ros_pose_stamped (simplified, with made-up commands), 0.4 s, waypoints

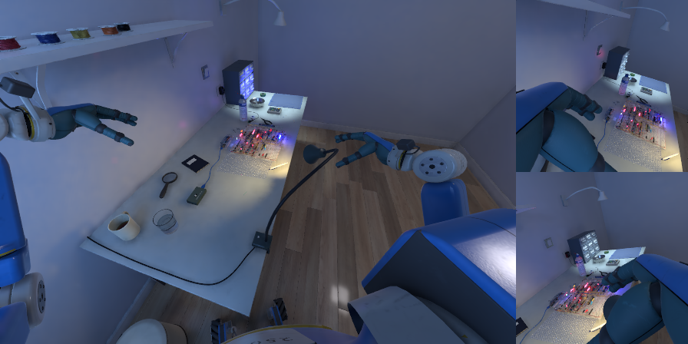R 479 -381 407, 47 69 -54, 86 -49 12, 96, tips 15 -12 123, 21 106 124, 4 106 125. L 591 193 507, 11 -78 -62, -99 -15 1, 96, tips 15 12 123, 21 -106 124, 4 -106 125. Base. Camera 131 -23 742, 68 -18 -71, -26 -97 0
right_pose: {position: {x: 0.4788, y: -0.3806, z: 0.4075}, orientation: {x: -0.745, y: -0.465, z: -0.437, w: 0.193}}
right_gripper: {position: 0.0960}
right_thumb: {thumb_x: 0.0150, thumb_y: -0.0120, thumb_z: 0.1231}
right_index: {index_x: 0.0212, index_y: 0.1056, index_z: 0.1243}
right_middle: {middle_x: 0.0040, middle_y: 0.1063, middle_z: 0.1253}
left_pose: {position: {x: 0.5907, y: 0.1934, z: 0.5070}, orientation: {x: 0.684, y: -0.586, z: 0.326, w: 0.287}}
left_gripper: {position: 0.0960}
left_thumb: {thumb_x: 0.0152, thumb_y: 0.0119, thumb_z: 0.1231}
left_index: {index_x: 0.0212, index_y: -0.1056, index_z: 0.1243}
left_middle: {middle_x: 0.0041, middle_y: -0.1061, middle_z: 0.1253}
base: {forward: 0.0000, left: 0.0000, turn_left: 0.000}

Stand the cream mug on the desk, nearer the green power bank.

right_pose: {position: {x: 0.4789, y: -0.3796, z: 0.4079}, orientation: {x: -0.745, y: -0.466, z: -0.437, w: 0.192}}
left_pose: {position: {x: 0.5884, y: 0.2488, z: 0.4212}, orientation: {x: 0.818, y: -0.433, z: 0.320, w: 0.200}}
base: {forward: 0.0000, left: 0.0001, turn_left: 0.000}
